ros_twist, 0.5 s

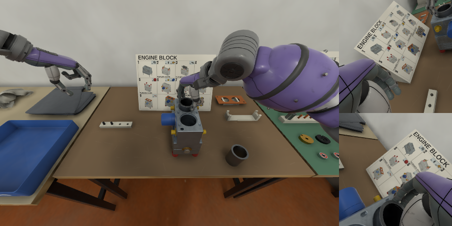R 509 -66 994, 4 0 -100, 87 50 4, 46, tips 15 16 124, 24 78 125, 6 77 125, -10 42 56. L 526 323 1042, -1 0 -100, -71 70 0, 38, tips 15 -20 124, 24 -73 125, 6 -73 125, -10 -40 66. Base. Head 0 45. Camera 182 0 1265, 71 0 -71, 0 -100 0

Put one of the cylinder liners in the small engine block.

right_twist: {linear: {x: -0.001, y: 0.000, z: -0.002}, angular: {x: 0.00, y: 0.00, z: 0.00}}
right_gripper: {position: 0.044}
right_thumb: {thumb_x: -0.004, thumb_y: -0.059, thumb_z: 0.012}
right_index: {index_x: 0.004, index_y: 0.033, index_z: 0.006}
right_middle: {middle_x: 0.001, middle_y: 0.030, middle_z: 0.008}
right_ring: {ring_x: 0.000, ring_y: 0.000, ring_z: 0.000}
left_twist: {linear: {x: 0.000, y: 0.000, z: 0.000}, angular: {x: 0.00, y: 0.00, z: 0.00}}
left_gripper: {position: 0.038}
left_thumb: {thumb_x: 0.000, thumb_y: 0.000, thumb_z: 0.000}
left_index: {index_x: 0.000, index_y: 0.000, index_z: 0.000}
left_middle: {middle_x: 0.000, middle_y: 0.000, middle_z: 0.000}
left_ring: {ring_x: 0.000, ring_y: 0.000, ring_z: 0.000}
cmd_vel: {linear: {x: 0.000, y: 0.000}, angular: {z: 0.000}}
head: {pan: 0.00, tilt: 0.00}
